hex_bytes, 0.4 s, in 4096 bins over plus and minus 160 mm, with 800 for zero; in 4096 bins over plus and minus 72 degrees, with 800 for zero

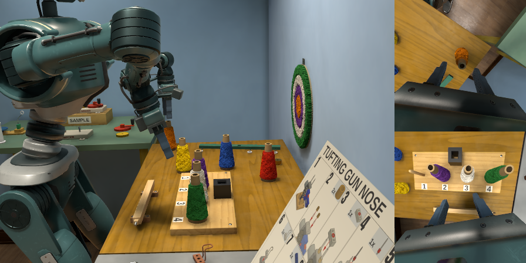R -97 327 1057, 31 95 7, 22 1 -98, 58. L -134 346 1595, -1 100 -1, -26 1 97, 62. Base. Camera 494, -1 26 97, 100 5 0

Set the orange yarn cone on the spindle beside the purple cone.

80080080080080080078B7FD80983F8037FD804705800800800
